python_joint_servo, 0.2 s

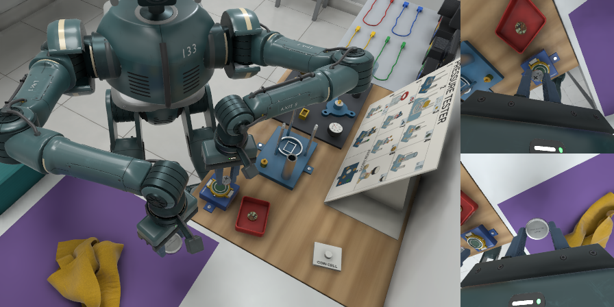R joints 103 16 -92 74 -78 95 -158, 519 -50 90, 0 0 -100, 59 -80 0, 46. L joints 111 34 -97 113 108 -88 77, 386 99 82, 1 0 -100, 0 -100 0, 23. Torso joints 245. Base. Camera 857 -72 804, -59 21 -78, 24 97 8
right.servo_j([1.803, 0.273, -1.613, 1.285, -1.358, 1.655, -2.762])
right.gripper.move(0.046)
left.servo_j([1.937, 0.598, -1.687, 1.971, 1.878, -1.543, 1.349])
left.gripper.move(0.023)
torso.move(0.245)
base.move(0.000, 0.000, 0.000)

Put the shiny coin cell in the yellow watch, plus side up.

right.servo_j([1.803, 0.274, -1.613, 1.287, -1.358, 1.655, -2.762])
right.gripper.move(0.037)
left.servo_j([1.924, 0.582, -1.690, 2.000, 1.868, -1.520, 1.392])
left.gripper.move(0.014)
